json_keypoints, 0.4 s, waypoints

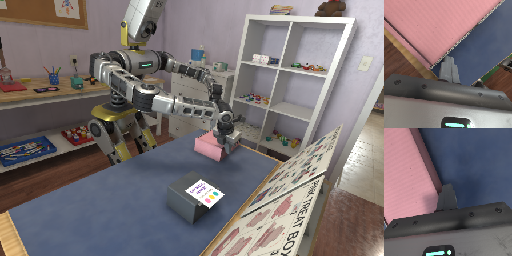R 611 -82 60, 15 38 -91, 93 -37 0, 0. L 476 94 61, 16 -37 -91, -91 -41 0, 0. Base. Camera 737 -869 494, -33 85 -41, 91 41 11
{"right": {"points": [592.7, -127.1, 169.4, 601.8, -78.2, 59.8, 620.4, -85.6, 59.8]}, "left": {"points": [455.8, 139.1, 170.9, 466.4, 90.2, 61.3, 484.6, 98.4, 61.3]}, "base": [0.0, 0.0, 0.000]}

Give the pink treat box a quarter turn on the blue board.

{"right": {"points": [544.9, -147.1, 169.6, 553.8, -97.9, 60.1, 572.3, -105.4, 60.0]}, "left": {"points": [502.7, 159.1, 170.7, 513.5, 110.2, 61.2, 531.8, 118.4, 61.2]}}
